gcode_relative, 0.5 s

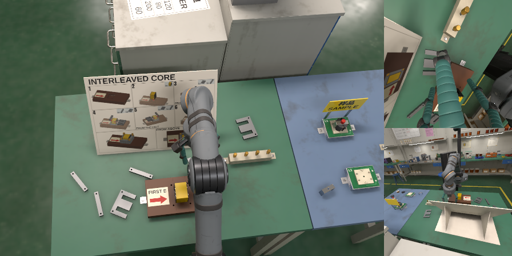R 417 -345 870, -27 13 -95, -88 -44 19, 112. Base. Camera 211 91 2088, 23 -38 -89, -79 -61 5

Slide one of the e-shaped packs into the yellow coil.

G91 G1 X0.1 Y-8.6 Z-14.5 A2.6 B-0.1 C2.5 S111.9
